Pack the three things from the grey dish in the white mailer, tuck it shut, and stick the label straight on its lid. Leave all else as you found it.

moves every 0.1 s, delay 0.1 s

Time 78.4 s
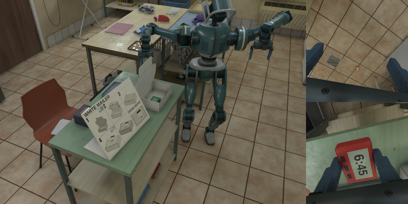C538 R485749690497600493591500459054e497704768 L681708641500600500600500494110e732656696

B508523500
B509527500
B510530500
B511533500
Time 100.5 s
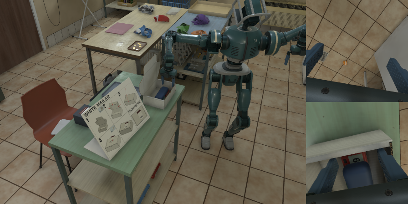C538 R527759641500600500591500459068e534700716 L733708623500600500600500494110e784656678

R511461492499495500500
R521465486497490500500
R530474480496485499500
R538482477495482499500
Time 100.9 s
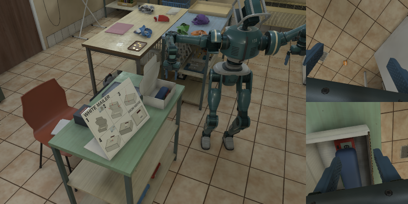C538 R534743636500600496595499469056e534700714 L733708623500600500600500494110e784656678

R541485475495480499500
R541485475495480499500
R541485475494480499500
R541485476494481499500
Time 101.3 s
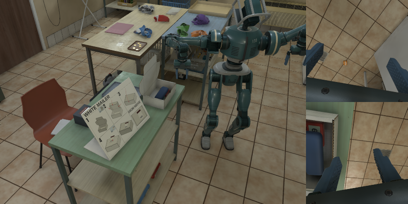C538 R552736625504599489600496500056e533701704 L733708623500600500600500494110e784656678

R542485476494481498500
R541486476494480498500e503498468
R541486476494480499500e505496467 Le501498499
R541485476494480499500e508497465
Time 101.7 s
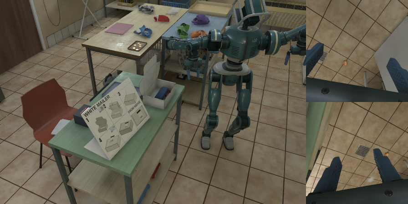C538 R571729615510598482595496530056e534702690 L733708623500600500600500494110e784655678

R540485476495481499500e509498465
R538486477495482499500
R534488481495484499500
R528490485496487499500
